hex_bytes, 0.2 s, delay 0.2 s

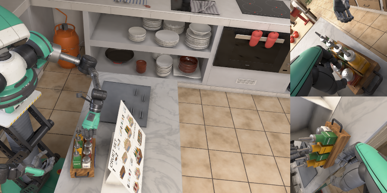R -362 1093 782, 30 7 95, 63 74 -26, 30, tips 15 24 125, 21 70 125, 4 69 125, -12 70 122, -28 72 109. L -198 1096 932, 0 100 1, 31 -1 95, 15, tips 16 -25 124, 16 -68 125, 7 -43 73, -10 -40 65, -22 -39 59. Base. Camera 1232, 6 66 75, 100 -9 0

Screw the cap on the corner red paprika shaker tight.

800800800800800800AF480080080080080080080080080080080080080080080083683C60E8008008009CF80787480180578B808800800800800800800800800800800800800
